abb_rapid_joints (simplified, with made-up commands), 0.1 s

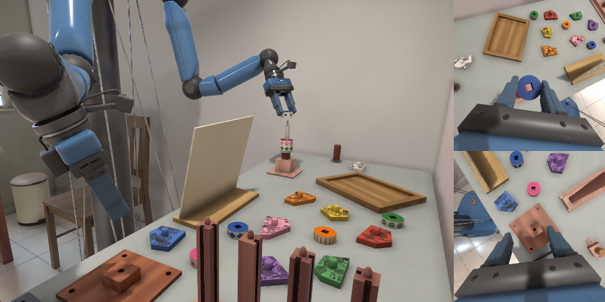R joints 43 24 75 21 -105 78, 483 -479 156, 16 33 -93, 90 -44 0, 70. L joints 15 5 111 26 -92 136, 542 235 235, 46 -34 -82, -59 -81 0, 46. Torso joints 803. Base. Camera 854 -765 346, -47 85 -24, 88 48 0
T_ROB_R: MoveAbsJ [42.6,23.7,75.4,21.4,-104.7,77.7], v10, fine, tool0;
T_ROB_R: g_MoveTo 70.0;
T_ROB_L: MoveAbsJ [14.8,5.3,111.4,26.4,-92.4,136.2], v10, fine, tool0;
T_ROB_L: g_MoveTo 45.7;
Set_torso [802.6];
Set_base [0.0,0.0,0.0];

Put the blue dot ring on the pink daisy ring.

T_ROB_L: MoveAbsJ [16.8,5.6,110.7,25.8,-91.6,137.3], v200, fine, tool0;
T_ROB_L: g_MoveTo 35.8;
